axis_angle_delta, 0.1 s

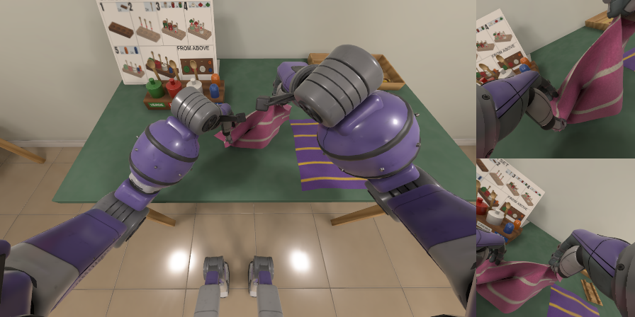R 491 -103 177, 32 0 -95, 95 -1 32, 0, tips 14 45 122, 23 52 125, 4 54 124, -12 49 121. L 496 25 47, 0 -21 -98, -100 1 0, 52, tips 15 -14 124, 21 -80 126, 4 -80 125, -12 -81 122. Base. Head 0 60. Camera 160 0 454, 50 0 -87, 0 -100 0

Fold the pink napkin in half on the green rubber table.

right position: 0.0 0.0 0.0; thumb: 0.4 2.0 -1.0; index: -0.3 -1.3 -0.7; middle: 0.1 -0.6 -0.3; ring: 0.0 0.0 0.0
left position: 0.0 -0.4 -0.2; gripper: 4.2; thumb: 0.0 -0.5 0.0; index: 0.0 0.4 0.0; middle: 0.0 0.5 0.0; ring: 0.0 0.4 0.0
base: 0.0 0.0 0.0
